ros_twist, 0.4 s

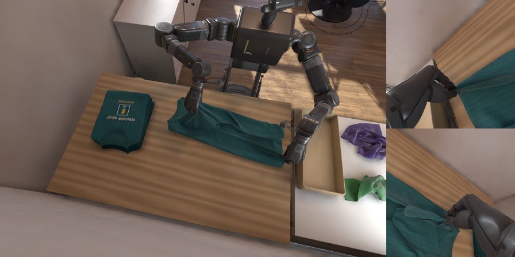R 518 -253 163, -1 0 -100, 99 -14 -1, 0, tips 14 42 126, 22 53 126, 1 50 126, -12 47 122, -27 49 109. L 630 243 80, 0 0 -100, -100 5 0, 0, tips 15 -37 126, 20 -51 126, 6 -51 126, -12 -47 122, -27 -49 109. Base. Camera 1006 -136 1070, -39 -11 -92, -24 97 -1

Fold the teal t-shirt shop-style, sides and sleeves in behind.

right_twist: {linear: {x: 0.114, y: -0.015, z: 0.050}, angular: {x: 0.00, y: 0.00, z: 0.00}}
right_gripper: {position: 0.000}
right_thumb: {thumb_x: 0.000, thumb_y: 0.000, thumb_z: 0.000}
right_index: {index_x: 0.000, index_y: 0.000, index_z: 0.000}
right_middle: {middle_x: 0.000, middle_y: 0.000, middle_z: 0.000}
right_ring: {ring_x: 0.000, ring_y: 0.000, ring_z: 0.000}
right_little: {little_x: 0.000, little_y: 0.000, little_z: 0.000}
left_twist: {linear: {x: 0.048, y: -0.002, z: 0.018}, angular: {x: 0.00, y: 0.00, z: 0.00}}
left_gripper: {position: 0.000}
left_thumb: {thumb_x: 0.000, thumb_y: 0.000, thumb_z: 0.000}
left_index: {index_x: 0.000, index_y: 0.000, index_z: 0.000}
left_middle: {middle_x: 0.000, middle_y: 0.000, middle_z: 0.000}
left_ring: {ring_x: 0.000, ring_y: 0.000, ring_z: 0.000}
left_little: {little_x: 0.000, little_y: 0.000, little_z: 0.000}
cmd_vel: {linear: {x: 0.000, y: 0.000}, angular: {z: 0.000}}
